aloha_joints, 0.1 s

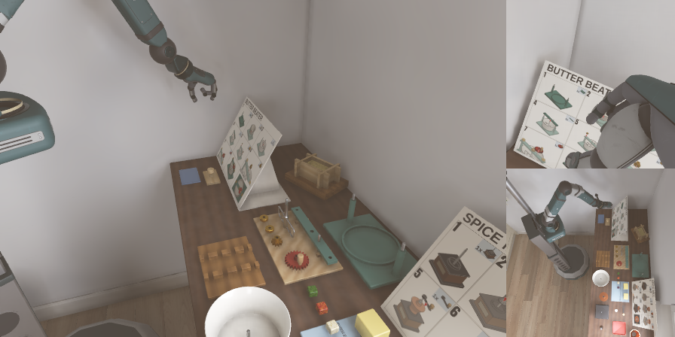R joints 2 35 116 -14 38, 641 8 1113, 22 36 -91, 85 -53 0, 28, tips 15 17 124, 15 76 125, 6 44 74. Torso joints 848. Base. Camera -44 -866 1456, 63 60 -50, 68 -74 -2
[0.043, 0.615, 2.018, -0.252, 0.658, 0.29, 0.015, 0.017, 0.124, 0.015, 0.076, 0.125, 0.006, 0.044, 0.074, 0.848, 0.000, 0.000, 0.000]

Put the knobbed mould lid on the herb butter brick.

[0.047, 0.654, 2.012, -0.284, 0.656, 0.28, 0.015, 0.017, 0.124, 0.015, 0.076, 0.125, 0.006, 0.044, 0.075, 0.848, 0.000, 0.000, 0.000]
